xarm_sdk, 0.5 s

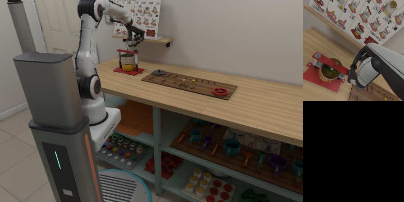R 766 -1 1059, 3 -1 -100, 95 -30 3, 10, tips 24 44 154, 25 86 156, 9 64 89, -14 61 79, -31 60 72. Base. Camera -795 -582 1495, 84 25 -48, 27 -96 -3
arm.set_servo_cartesian([765.8, -1.2, 1058.7, 178.3, 0.0, 72.4])
arm.set_gripper_position(64)
arm.move_thumb(24.4, 43.7, 154.3)
arm.move_index(25.3, 86.4, 156.4)
arm.move_middle(9.4, 63.9, 89.1)
arm.move_ring(-14.1, 61.4, 79.5)
arm.move_little(-31.4, 59.7, 72.3)
base.move(0.0, 0.0, 0.0)

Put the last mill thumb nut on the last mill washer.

arm.set_servo_cartesian([792.0, 119.6, 1060.3, 178.1, -0.4, 82.6])
arm.set_gripper_position(0)
arm.move_thumb(25.3, 47.8, 153.3)
arm.move_index(26.1, 81.7, 154.6)
arm.move_middle(9.4, 63.9, 89.0)
arm.move_ring(-14.2, 61.7, 79.1)
arm.move_little(-30.9, 59.7, 72.3)
base.move(-0.1, 0.0, 0.0)
